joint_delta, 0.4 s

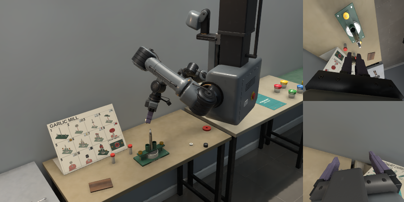R joints 20 49 -29 134 23 -100 2, 514 -337 1140, 71 -40 -58, -3 -84 54, 94. L joints 121 8 -126 112 -73 12 -141, 436 134 1055, 14 35 -93, -57 80 22, 15. Torso joints 479. Base. Camera -520 1369 1919, 54 -72 -43, -81 -58 -4

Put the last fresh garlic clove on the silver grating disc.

L468459491555526456592497 B500500500
